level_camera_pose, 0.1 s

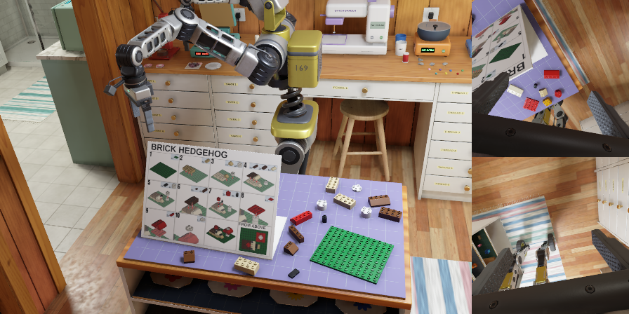R -264 754 2130, 0 100 0, 25 0 97, 110. L -339 689 1299, 0 100 0, -50 0 87, 110. Base. Camera 1019, -4 55 84, 100 8 0
R434688782500600500525500597110 L415672575500600500450500587110 B500500500

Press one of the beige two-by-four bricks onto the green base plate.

R434689783 L416672574500600500449500586110
